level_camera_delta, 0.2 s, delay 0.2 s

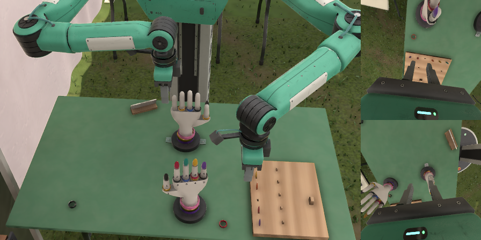R -48 843 936, 1 100 1, 8 -1 100, 42. L 171 896 690, 1 100 0, 7 0 100, 31. Base. Camera 1094, 0 71 70, 100 1 0

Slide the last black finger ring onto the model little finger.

R427541443500500500501 L500500500500500500500 B500500500
